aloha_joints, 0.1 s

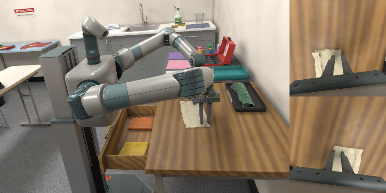R joints 104 10 -108 94 -77 74 -17, 576 36 834, 0 0 -100, -99 -13 0, 25. L joints 110 46 -116 114 98 -74 -16, 549 255 834, 0 0 -100, 98 19 0, 25. Torso joints 574. Base. Camera 471 -1057 1497, -16 89 -42, 99 14 -9
[1.916, 0.810, -2.030, 1.992, 1.706, -1.294, -0.271, 0.20, 1.812, 0.168, -1.886, 1.644, -1.350, 1.287, -0.290, 0.20, 0.574, 0.000, 0.000, 0.000]

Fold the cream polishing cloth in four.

[1.910, 0.806, -2.031, 1.982, 1.701, -1.291, -0.276, 0.17, 1.804, 0.165, -1.886, 1.624, -1.345, 1.290, -0.307, 0.17, 0.574, 0.000, 0.000, 0.000]
